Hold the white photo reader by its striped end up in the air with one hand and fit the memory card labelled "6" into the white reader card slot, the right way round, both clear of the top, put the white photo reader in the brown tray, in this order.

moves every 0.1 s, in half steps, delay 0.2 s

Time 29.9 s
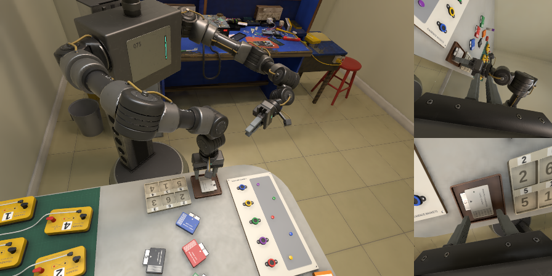C547 R516689374500600500403500477059e468590350 L551651395434530432477405480015e572632502

R498426499
R500446500
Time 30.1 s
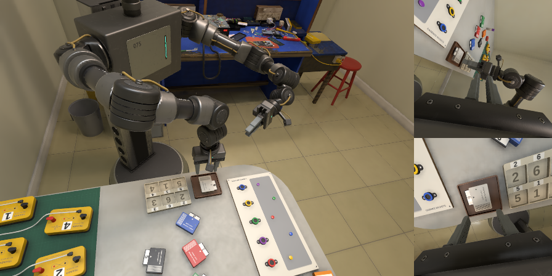C547 R516680374500600500403500478059e466583350 L551651395434530432477405480015e572632502

R500470500
R500488500
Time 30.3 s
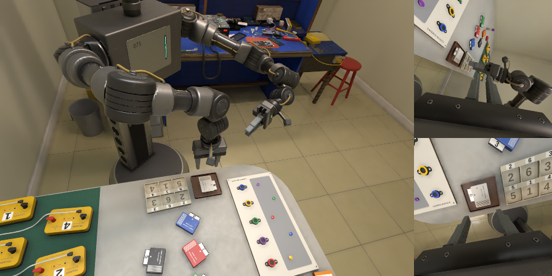C547 R516674374500600500403500477059e464580350 L551651395434530432477405480015e572632502

hold
hold
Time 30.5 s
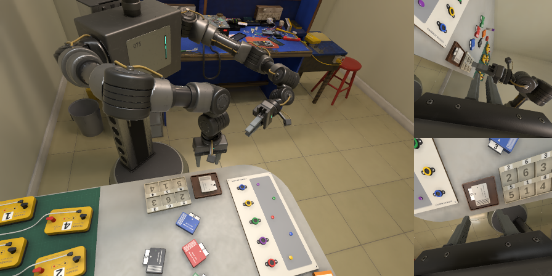C547 R516672374500600500403500477059e464579350 L551651395434530432477405480015e572632502

hold
hold
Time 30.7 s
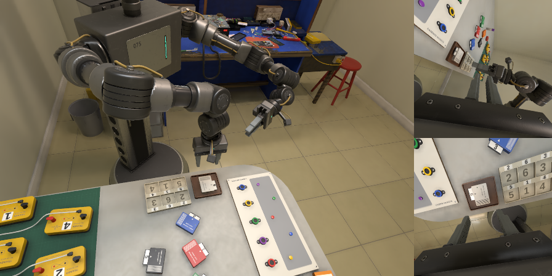C547 R516672374500600500403500477059e464579350 L551651395434530432477405480015e572632502

hold
hold
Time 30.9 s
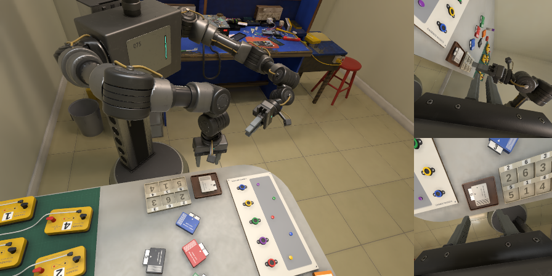C547 R516672374500600500403500477059e464579350 L551651395434530432477405480015e572632502

hold
hold
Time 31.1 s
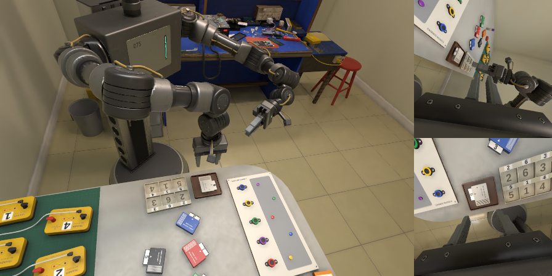C547 R516672374500600500403500477059e464579350 L551651395434530432477405480015e572632502

hold
hold
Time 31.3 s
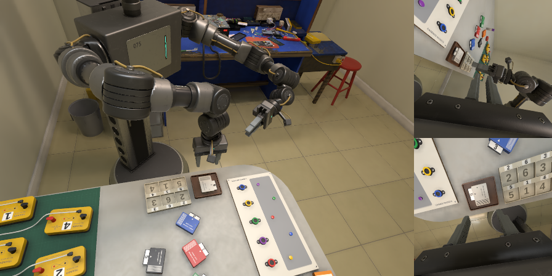C547 R516672374500600500403500477059e464579350 L551651395434530432477405480015e572632502

done
